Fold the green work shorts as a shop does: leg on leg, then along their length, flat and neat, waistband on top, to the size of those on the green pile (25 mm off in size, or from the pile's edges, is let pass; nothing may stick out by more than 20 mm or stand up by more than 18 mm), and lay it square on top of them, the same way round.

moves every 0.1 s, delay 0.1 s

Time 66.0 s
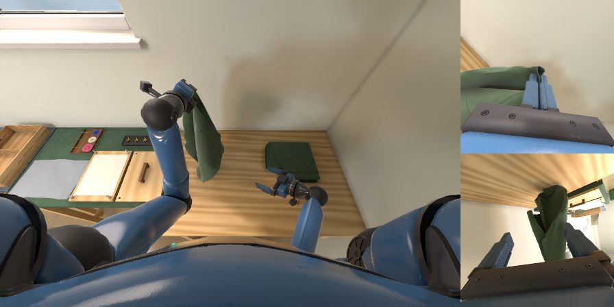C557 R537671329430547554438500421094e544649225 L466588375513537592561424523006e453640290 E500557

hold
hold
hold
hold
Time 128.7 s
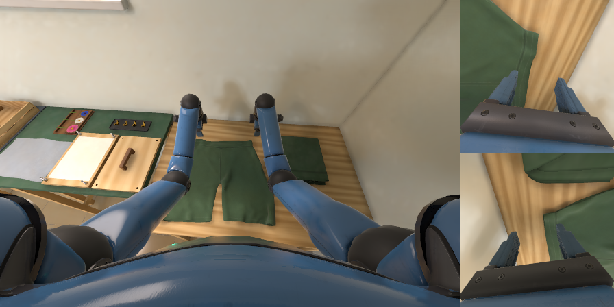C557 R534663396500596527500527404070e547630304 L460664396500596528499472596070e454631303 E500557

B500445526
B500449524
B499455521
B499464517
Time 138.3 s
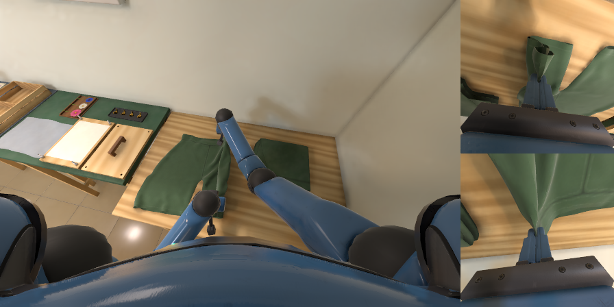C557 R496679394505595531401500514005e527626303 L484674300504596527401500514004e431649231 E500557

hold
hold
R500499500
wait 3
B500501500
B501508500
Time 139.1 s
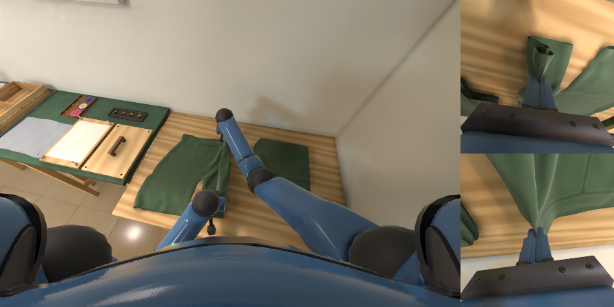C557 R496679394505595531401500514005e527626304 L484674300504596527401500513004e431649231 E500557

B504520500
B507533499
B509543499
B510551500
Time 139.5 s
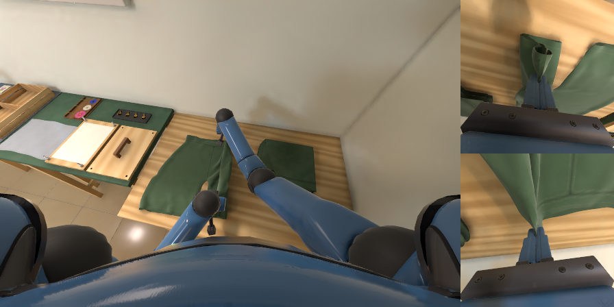C557 R495678394504595531401500514005e527626304 L483674300503596527401500513004e432649231 E500557

B511557500
B511558499
B511555499
B510550499
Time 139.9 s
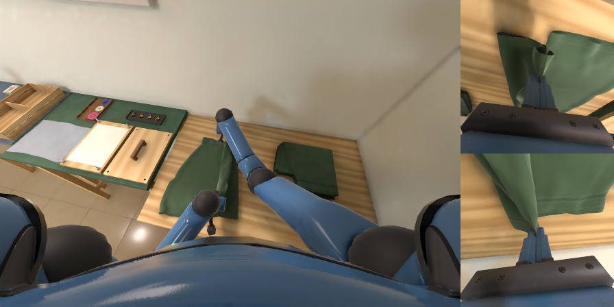C557 R496679394505595531401501514005e527626304 L485674300504596527401501513004e432649231 E500557

B508543499
B506532500
B504520500
R503499499500500501500
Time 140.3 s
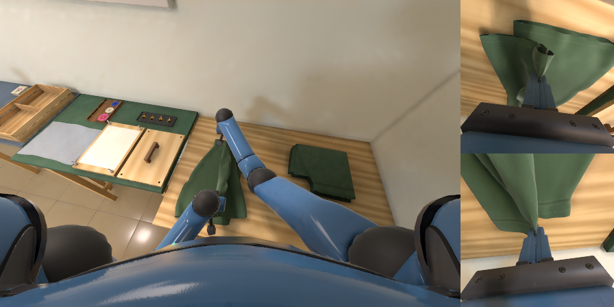C557 R497679394505595531401501514005e530626303 L485674300505596527401501513004e434649230 E500557

hold
hold
hold
hold
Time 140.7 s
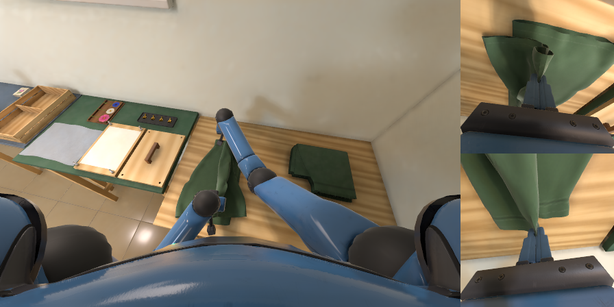C557 R495679394504595531401500514005e525626304 L484674300504596527401500513004e430649231 E500557

hold
hold
hold
hold
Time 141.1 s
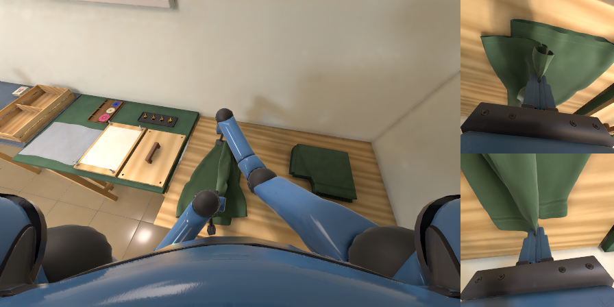C557 R496679394504595531401500514005e527626304 L484674300504596527401500513004e432649231 E500557

hold
hold
hold
R499501499500500498500 L494501500499500499500
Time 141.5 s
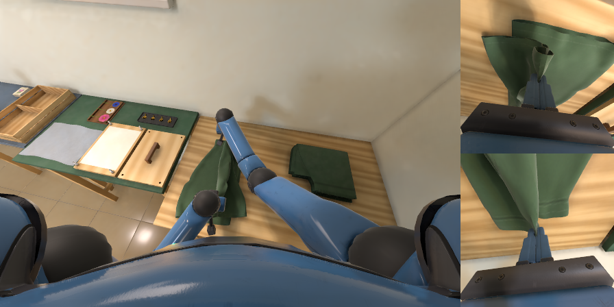C557 R496679394504595531401500514005e527626304 L484674300504596527401500513004e431649231 E500557

R500503499500500497500 L488503501499500498500
R499504499501500497500 L483504501499500498500
R499504499501500496500 L480504500498500498500
R499505498501500496500 L478504501498500497500
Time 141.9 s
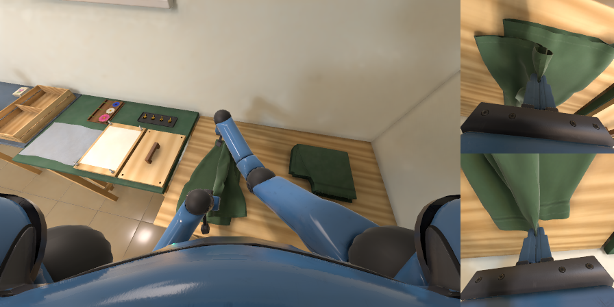C557 R495680394508595531401504514005e526625304 L478676300507597525401503513004e431648226 E500557

R499506499500500496500 L477505502
R499507498500499496500 L477506502499500498500
R498506498501499497500 L478506502498500498500
R499507498501500496500 L479507502498500498500
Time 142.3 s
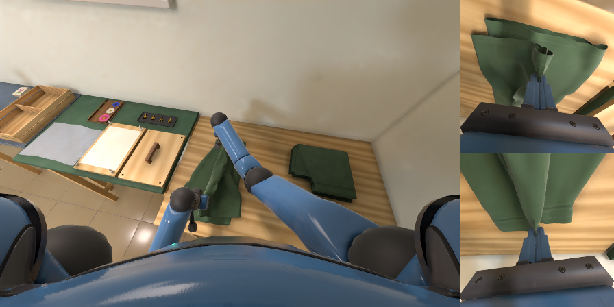C557 R495683393514594532401510513005e524624304 L468678301511597523401508513004e434647218 E500557

R499507499500500496500 L481507501498500498500
R499507499500500496500 L484508501497500497500
R499507499500500496500 L486510501495501495500
R499508499499500495500 L487512501495501495500
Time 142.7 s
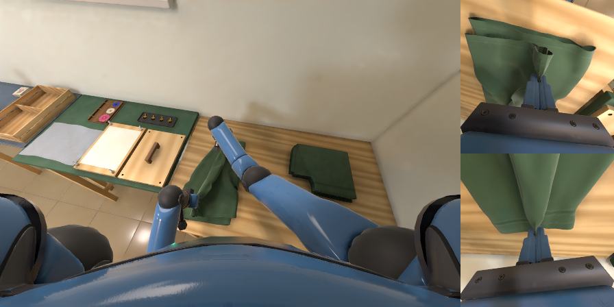C557 R494687393520593532402516513005e521623304 L460682302517597517402515514004e443646215 E500557

R499508499499500495500 L487513501495501495500
R499508499499500495500 L488514500494501495500
R499509498499500496500 L489514500494501495500
R499508499500500496500 L490513500494501495500
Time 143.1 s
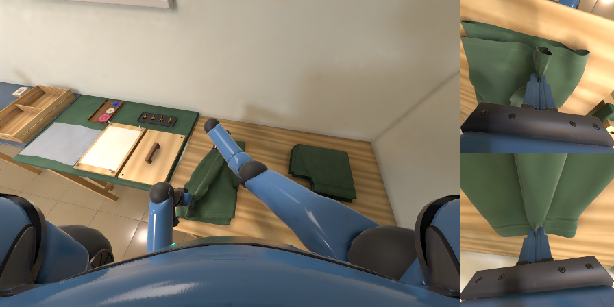C557 R494691392526591531404523513005e518617307 L455689302525596509404524514004e449648219 E500557

R499507499500500495500 L491512500494501494500
R500505499499500495500 L493510500494501494500
R500504499499500496500 L495508499495501495500
R500502499 L497504499
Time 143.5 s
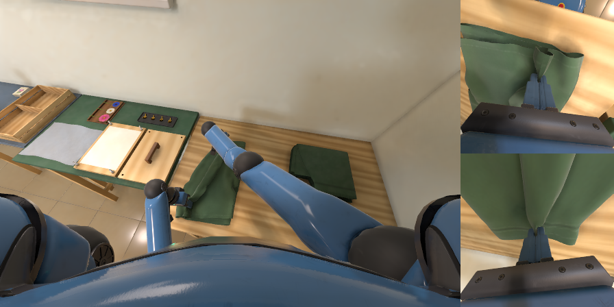C557 R494693392532590530405529513005e514611310 L452693302533594501406533513004e451649224 E500557

R500500499500500499500 L499501500499500500500
L500499499499500500500
R501499499 L500499499
L500500500
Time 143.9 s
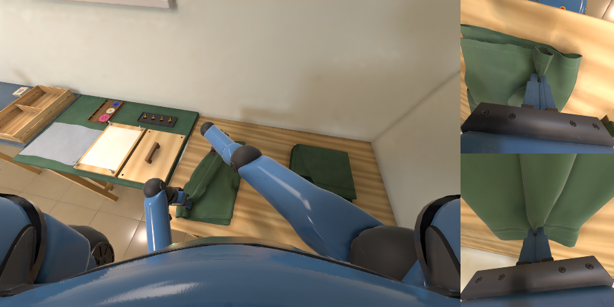C557 R493694392533589530406530513005e512607313 L451694302534594499407534512004e451650226 E500557

hold
hold
R505497500500500501500 L506496499502500502500
R509494499500500502500 L513492498504499503500
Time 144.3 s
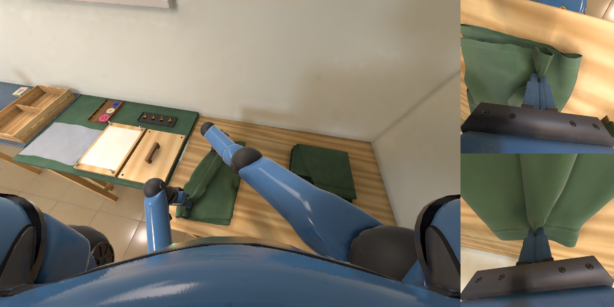C557 R494693392533590530406530513005e513607312 L452694302534594499407534512004e451650226 E500557

R514492497501500503500 L519489496505499504500
R519489497501500503500 L525487495505499504500
R523487496500500503500 L530484495505499504500
R524486496500500503500 L532482495506499504500
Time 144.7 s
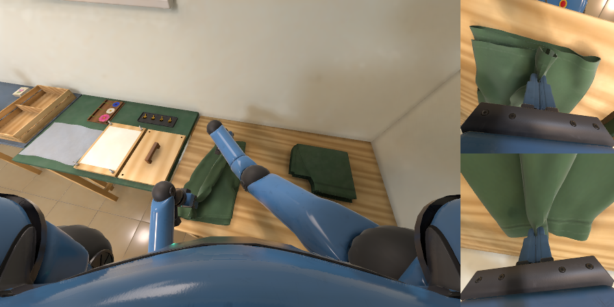C557 R502688391528591531404525513005e523625303 L463687301527596508404526513004e445647218 E500557

R524486496501500504500 L533482495506499504500
R524486497501500503500 L533482495505499504500
R522487497500500503500 L531483495505499504500
R520489497500500503500 L527484496506499504500
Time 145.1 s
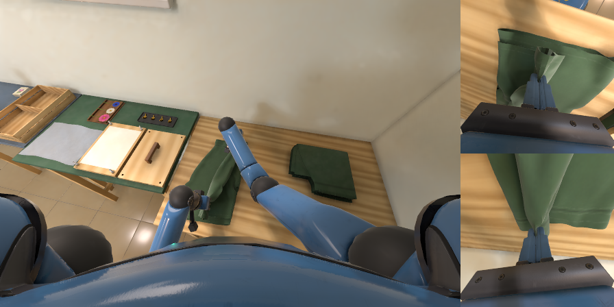C557 R512682389523592532403519513005e531632297 L477680298519597516402517514004e434647220 E500557

R515491497501500504500 L521488497506499504500
R510493499501500504500 L514492499505499504500
R504497499 L506496499
R497500500500500499500 L497500499500500499500
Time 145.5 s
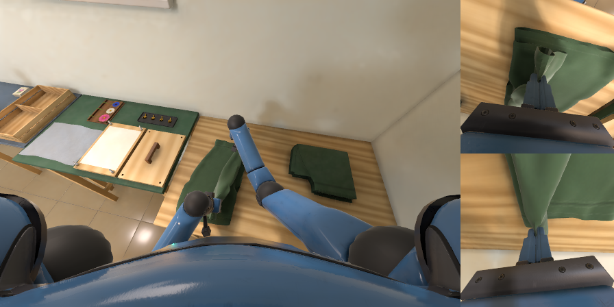C557 R517680388518593532402514513005e534635295 L483676297514596523401511513004e429648225 E500557

R491503501500500498500 L489504500498500497500
R486505502499500497500 L483506500497501496500
R483507502499500497500 L478508501496501497500
R481507502500500498500 L476510501496500497500
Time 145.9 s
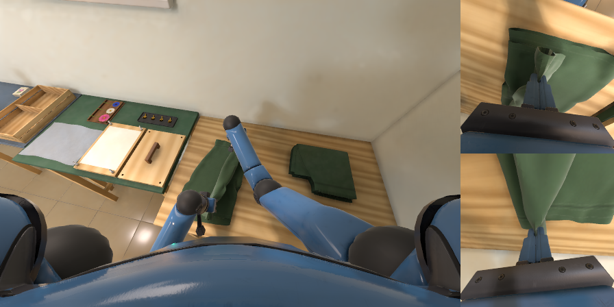C557 R511682389522592531403519513005e531632298 L477679298518596519402516513004e432647218 E500557

R482508502500500498500 L476511501497500497500
R483508502500500497500 L478511502497501498500
R485509502500500497500 L481511503497501498500
R487509502500500498500 L483511503496501497500
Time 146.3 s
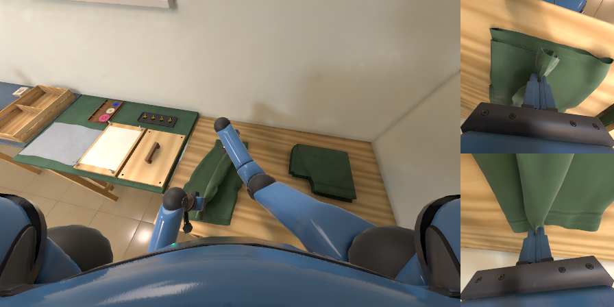C557 R504686390526591531404523513005e525628301 L467684299523596514403521513004e440646214 E500557

R488509501500499498500 L484512503495501496500
R489510501499499497500 L485513503495501496500
R489510501499500497500 L486513503495501497500
R490509501500500497500 L487513502495501497500
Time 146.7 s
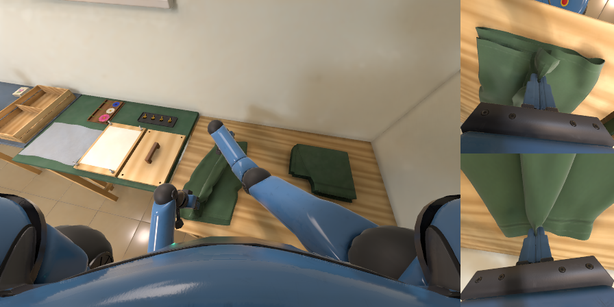C557 R499690390529591530404527513005e520622304 L460689300529595506405528513004e447647218 E500557

R492509501500500497500 L489512502495501497500
R493507501500500497500 L491510501495501496500
R496504500 L494506501496501497500
hold
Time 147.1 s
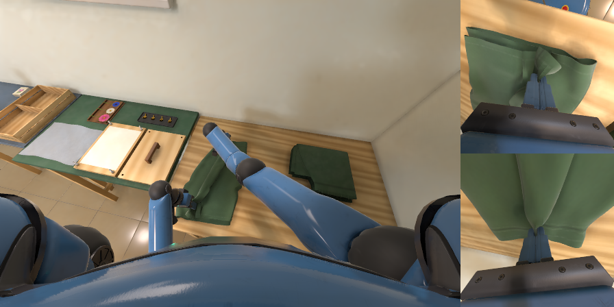C557 R496694391533589530406531513005e516615308 L456694301534594499407534513004e450649223 E500557

hold
L500499499
hold
hold
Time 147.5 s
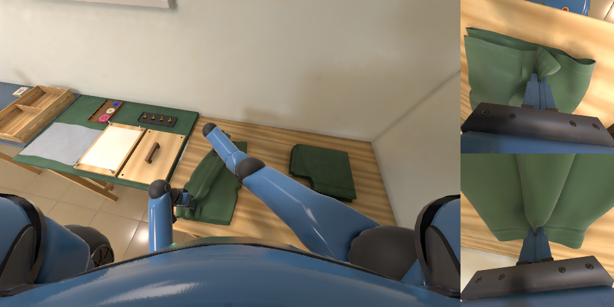C557 R496694391533589531406530513005e516616308 L456694301534594499407534513004e449649223 E500557

hold
R499500501
hold
hold
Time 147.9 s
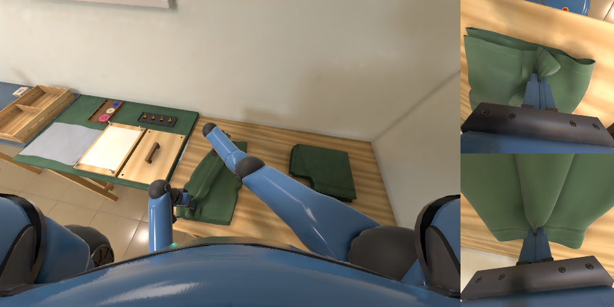C557 R496694391533589530406530513005e515614309 L456694301534594499407534513004e450649223 E500557

hold
L498500500
L495500501
L494500501
L493500501
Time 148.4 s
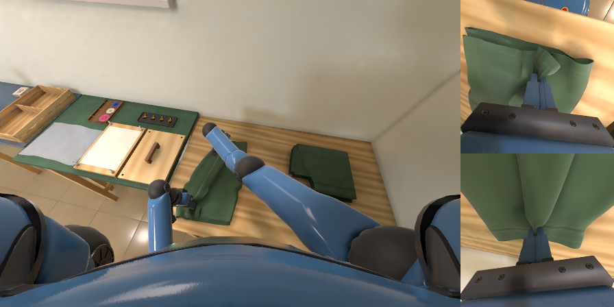C557 R496694391533589530406530513005e515615309 L455694301534594499407534513004e450649224 E500557

L493500501
R500499500500500500536 L494499501500500500536
R500497500 L496497500
R499496500 L497495500
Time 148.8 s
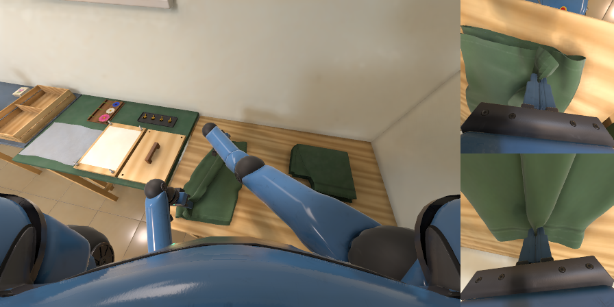C557 R495694391533590530406530513005e515615309 L452694302534594499407534513004e451649225 E500557

R498496500500500501500 L497496500
R497497500501500502500 L497497500
R497498500501500502500 L497498501
R497499501501499503500 L496498501
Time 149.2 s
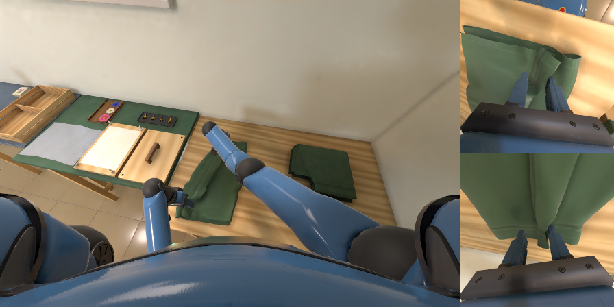C557 R495692391531590531405528513041e516617307 L451692302534594499407534513040e451650226 E500557

R496499501501499503500 L495499501
R495499501501500503500 L494498501500500501500
R492497502502500504500 L492498502501500503500
R491497502502500504500 L489497503502500504503
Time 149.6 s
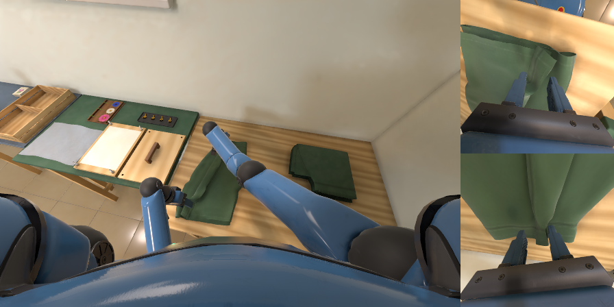C557 R492692392526591533404523513041e517619306 L448691302533594499407533513040e451650227 E500557

R489497501502500505500 L486496504503499505500
R487496502503500505503 L485496504503499506500
R487495502503499505500 L485496504503499506500
R487494502502499505500 L485495504503499505500
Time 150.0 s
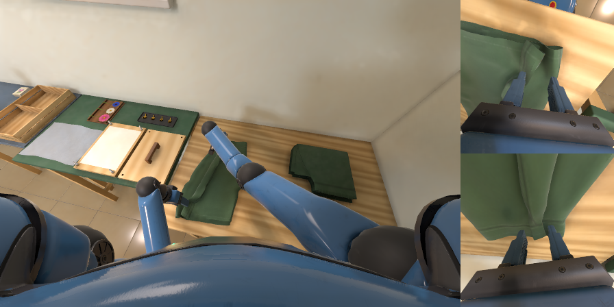C557 R487690393520591536402516513042e517620305 L442690304526597504404525513043e452650228 E500557

R490494500502500505500 L487494503503500505500
R493493500502500505505 L490493503503500505505
R497492498502500504500 L493492504504499506500
R500488498501500503504 L496491506506499505504
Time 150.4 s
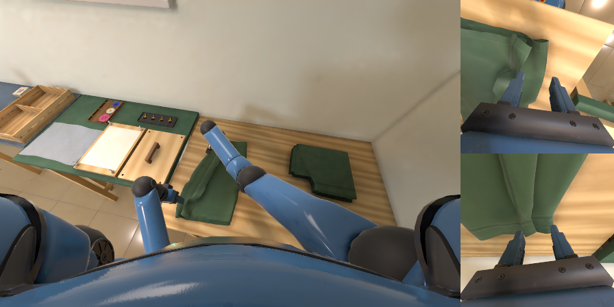C557 R484688393514591539401509513049e518622303 L437687305519598508403518513048e452650228 E500557

R502486497500500503500 L498489508506500505500
R503484497500500503504 L499487510506500505504
R503484496500500502500 L500487511507499505500
R503483497501500502504 L500488511507499505504
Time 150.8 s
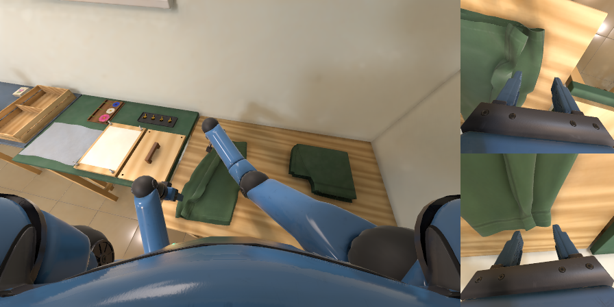C557 R484682392509591540401504513057e520626300 L436683309512598517401509514056e452650227 E500557

R503486497501500503500 L499489510506500505500
R502490497500500503500 L499492507506500504500
R501494499 L500495504504500503500
hold
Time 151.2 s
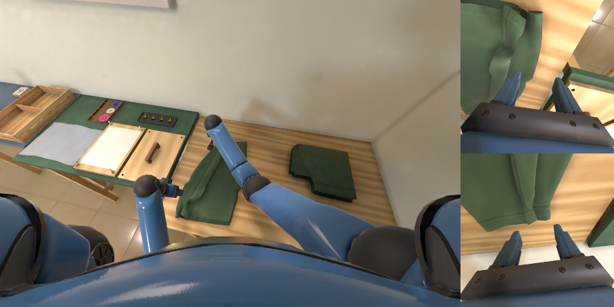C557 R485676390505591540401500513061e523629298 L436678313504596526401501514060e451649225 E500557

R500500500
hold
hold
hold
